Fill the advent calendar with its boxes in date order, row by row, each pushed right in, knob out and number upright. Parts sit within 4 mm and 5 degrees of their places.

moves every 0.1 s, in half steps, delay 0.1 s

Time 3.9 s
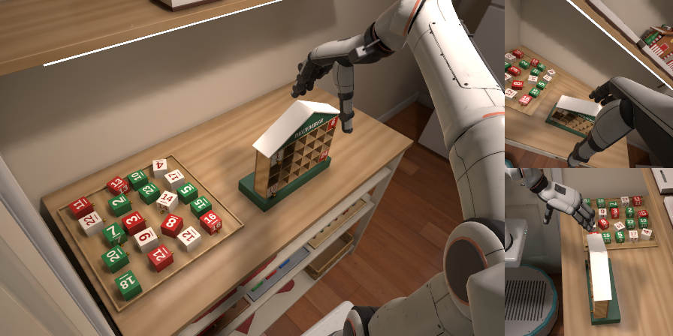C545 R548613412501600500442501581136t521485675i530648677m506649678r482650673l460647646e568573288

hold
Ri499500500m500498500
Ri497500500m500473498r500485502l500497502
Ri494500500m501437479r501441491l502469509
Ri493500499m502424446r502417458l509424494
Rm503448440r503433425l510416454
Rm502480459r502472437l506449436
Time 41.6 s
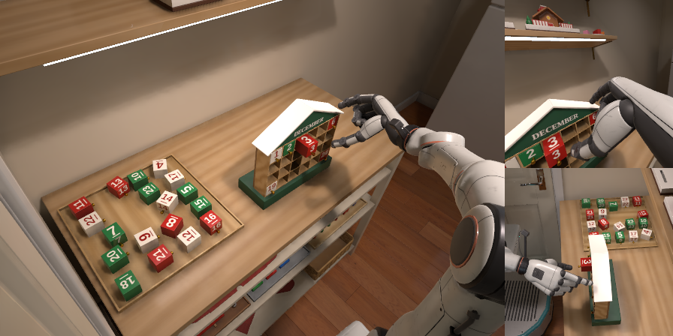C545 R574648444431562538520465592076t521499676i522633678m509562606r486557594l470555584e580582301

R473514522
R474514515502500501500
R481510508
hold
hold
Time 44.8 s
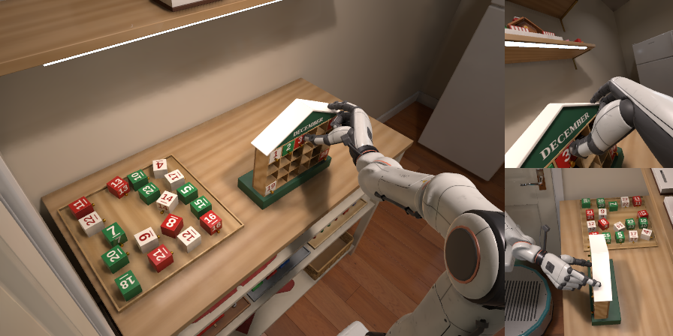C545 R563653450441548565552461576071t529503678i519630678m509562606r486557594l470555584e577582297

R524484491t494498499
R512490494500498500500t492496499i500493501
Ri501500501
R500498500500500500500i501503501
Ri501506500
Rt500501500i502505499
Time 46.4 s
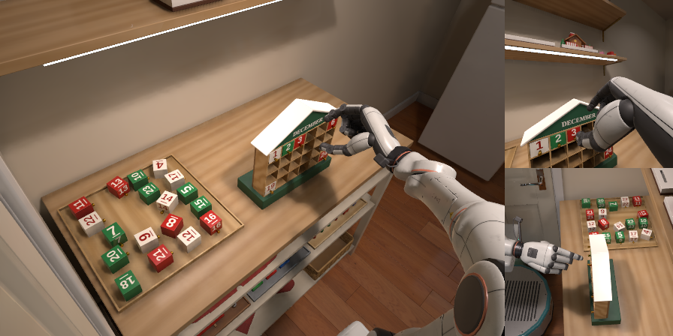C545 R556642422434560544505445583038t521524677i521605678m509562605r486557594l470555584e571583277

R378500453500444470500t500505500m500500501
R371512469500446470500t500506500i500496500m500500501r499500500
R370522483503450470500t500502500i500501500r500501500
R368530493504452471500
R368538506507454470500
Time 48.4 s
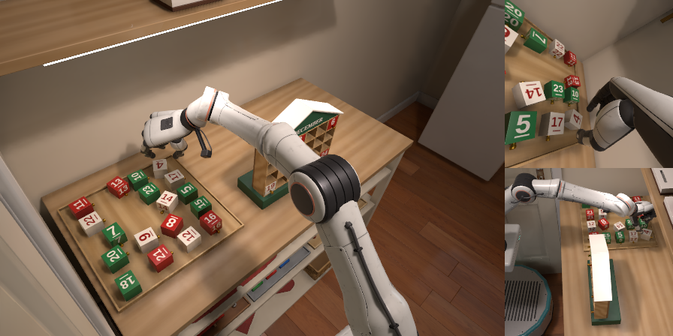C545 R439692449488591541402495482031t522530676i522603678m509562605r486557594l470555584e536616350

R485518506511490496500
hold
hold
hold
hold
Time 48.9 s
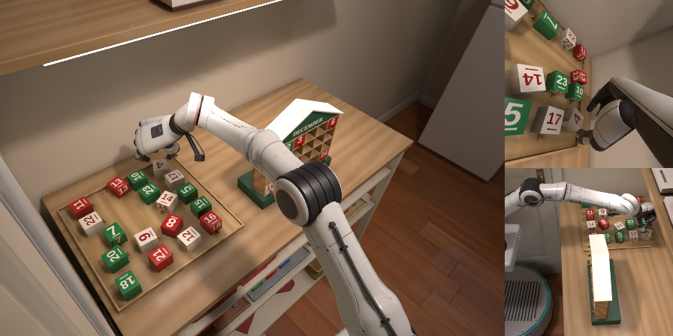C545 R436696451489588546403500475031t522530676i522603678m509562605r486557594l470555584e534619351

hold
R503498500
hold
hold
R502506507
R499516514500498500500
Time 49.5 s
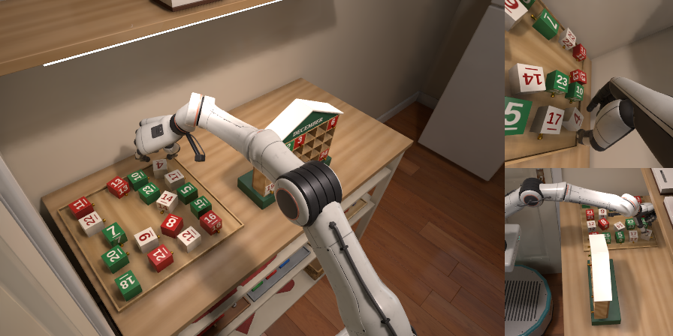C545 R436696451489588546403500476031t522530676i522603678m509562605r486557594l470555584e534619351

R499526514
R500530507
R500528503
R502524501
R503512500
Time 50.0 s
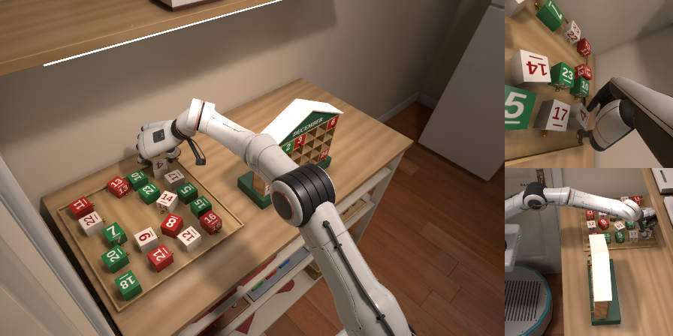C545 R436704454488588545403500475031t522530676i522603678m509562605r486557594l470555584e533624354

hold
hold
hold
Rt500502500i500497500
Rt500504500i500495500
Rt500504500i500495500
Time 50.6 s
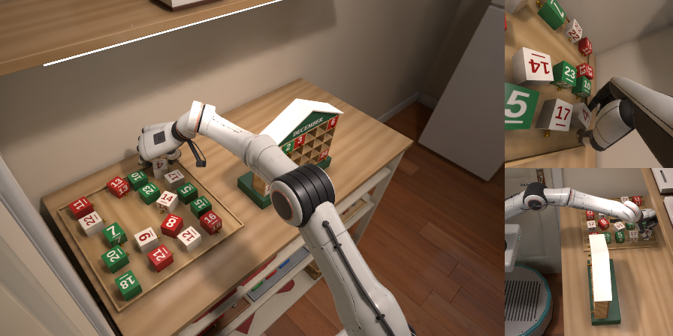C545 R436705454488588545403500475028t522532677i522601678m509562605r486557594l470555584e533624354

Rt499504500i499494500
Rt499504500i499494500
Rt500499500i500499500
Rt501508498i501490497m500500499r500500499l500500499
Rt502518496i503481495m500500496r500500496l500500496
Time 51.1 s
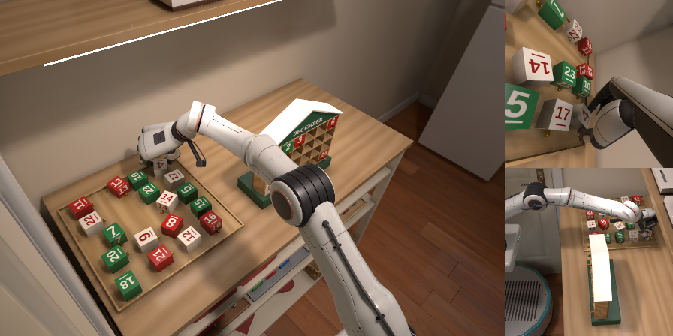C545 R436705454488588545403500475023t521534676i522596678m509561605r486557593l470555584e533624354

R501494498t502527493i503475492m500500495l501500496
R501478498m500500495r500500496l501501496
R502458497i503475493m500500495r500500496l501501496
R500442490500506500500t502526493m500500496r500500496
R496440479501512498500i504476493m500500496r499501496l500501497
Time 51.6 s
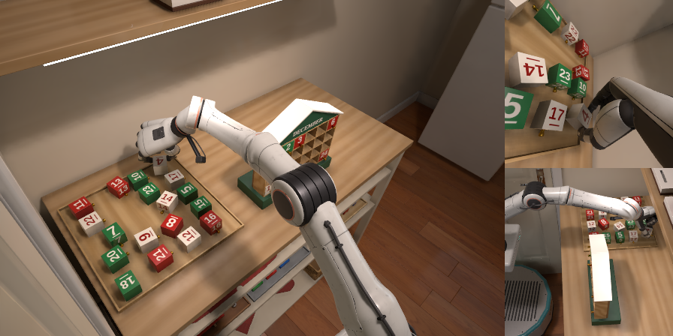C545 R436697453489588546403500476021t521536676i521595678m509562597r486557586l470556578e533621352

R489446444501524496500m500500496r499501496l500501497
R487460410499532492500m500500496r500501496l500501497
R486474385499532492500m500501496r500501496l500501497
R491488378499528494500
R495500374500526497500m500502498r499502498l500501499
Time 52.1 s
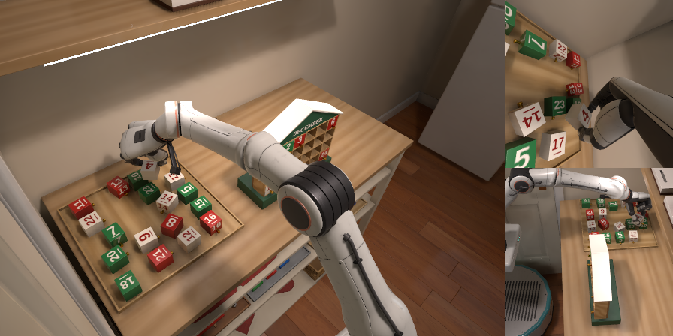C545 R433689430505589546400505501021t521536676i521595678m509563591r486558581l469558573e535603333

R500506380502522501500
R504520391502516504500
R505536404501512506500m500500499r500502499
R505548434499508504500
R505552466499506504500
